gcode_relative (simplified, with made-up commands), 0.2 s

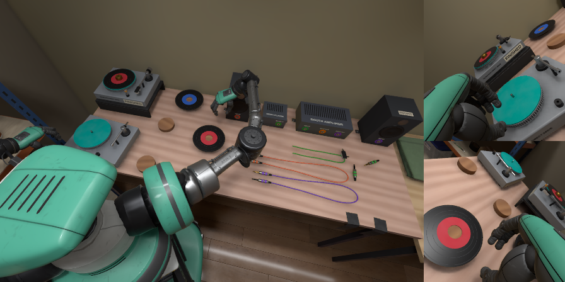R 397 -575 150, 2 5 -100, 37 93 5, 36, tips 15 21 124, 24 72 125, 6 72 125, -10 41 66, -21 39 60. L 527 153 194, 22 -26 -94, -61 72 -34, 22, tips 15 -29 124, 21 -65 126, 4 -65 125, -12 -66 122, -28 -68 110. Base. Camera -180 -222 913, 49 -25 -84, -45 -89 1

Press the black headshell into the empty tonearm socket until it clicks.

T2 G91 G1 X0.0 Y0.0 Z0.0 A0.0 B0.0 C0.0 S21.4
M100 (base) -5.4 -8.0 -0.2
